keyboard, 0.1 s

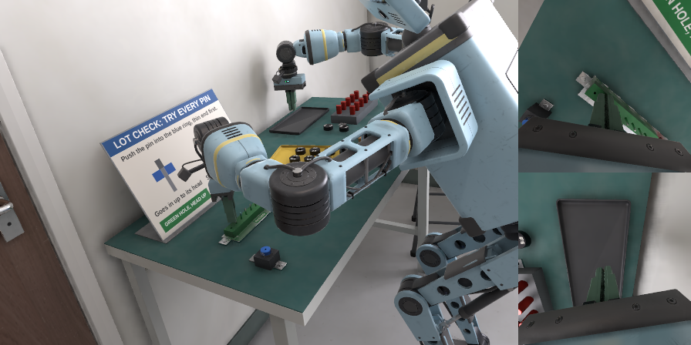R 47 512 1573, -1 100 1, -94 -1 34, 3. L -151 531 876, 0 100 -1, 7 1 100, 3. Base. Camera 575, -7 44 90, 99 16 0

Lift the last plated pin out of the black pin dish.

R> d1 r9 x3 L> x3
